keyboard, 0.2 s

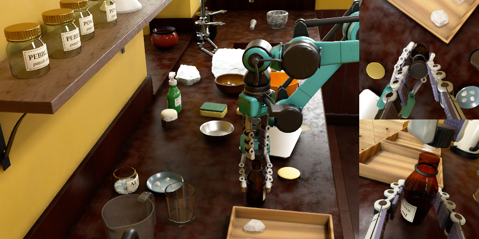R 166 722 1056, -11 34 -93, -99 0 12, 49. L 167 614 1060, 0 100 0, -83 0 -56, 29. Camera 789, -3 44 90, 100 6 0

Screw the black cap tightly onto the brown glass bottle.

R> f3 x9 L> x10
